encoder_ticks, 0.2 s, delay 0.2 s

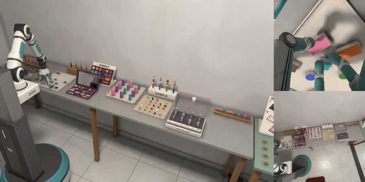R joints -22 41 111 0 28 34, 509 187 39, 0 0 -100, 98 -20 0, 36, tips 0 -26 147, 113 -36 129, 15 21 146, -15 21 146, -113 -37 129. Torso joints 722. Base. Camera -910 -1374 1219, 78 32 -55, 40 -92 4
1793,2513,3313,2054,2364,2432,36,0,-26,147,113,-36,129,15,21,146,-15,21,146,-113,-37,129,722,0,0,2048

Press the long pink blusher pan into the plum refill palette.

1792,2532,3309,2054,2350,2433,19,0,-16,147,112,-36,130,10,14,146,-10,14,146,-113,-37,129,722,0,0,2048
